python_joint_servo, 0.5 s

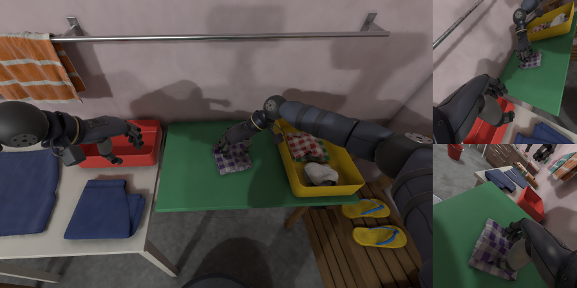R joints 70 29 -87 70 114 -58 -69, 557 -65 848, -1 5 -100, -12 99 5, 48, tips 15 14 124, 21 77 125, 4 77 125, -12 77 122, -27 80 109. L joints 112 79 -116 132 75 -44 22, 438 228 1013, 7 -5 -100, -79 60 -8, 43, tips 15 -18 124, 21 -76 125, 4 -76 125, -13 -76 122, -28 -79 109. Torso joints 711. Base. Head 0 50. Camera 127 0 1418, 64 0 -77, 0 -100 0
right.servo_j([1.219, 0.502, -1.522, 1.222, 1.984, -1.016, -1.210])
right.gripper.move(0.048)
right.move_thumb(0.015, 0.014, 0.124)
right.move_index(0.021, 0.077, 0.125)
right.move_middle(0.004, 0.077, 0.125)
right.move_ring(-0.012, 0.077, 0.122)
right.move_little(-0.027, 0.080, 0.109)
left.servo_j([1.951, 1.378, -2.031, 2.312, 1.307, -0.764, 0.389])
left.gripper.move(0.043)
left.move_thumb(0.015, -0.018, 0.124)
left.move_index(0.021, -0.076, 0.125)
left.move_middle(0.004, -0.076, 0.125)
left.move_ring(-0.013, -0.076, 0.122)
left.move_little(-0.028, -0.079, 0.109)
torso.move(0.711)
base.move(0.000, 0.000, 0.000)
head.move(0.000, 0.874)

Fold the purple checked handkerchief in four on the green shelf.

right.servo_j([1.272, 0.453, -1.575, 1.239, 1.969, -0.990, -1.126])
right.gripper.move(0.054)
right.move_thumb(0.015, 0.012, 0.124)
right.move_index(0.021, 0.082, 0.125)
right.move_middle(0.004, 0.082, 0.125)
right.move_ring(-0.012, 0.082, 0.122)
right.move_little(-0.027, 0.083, 0.109)
left.gripper.move(0.044)
head.move(0.002, 0.874)
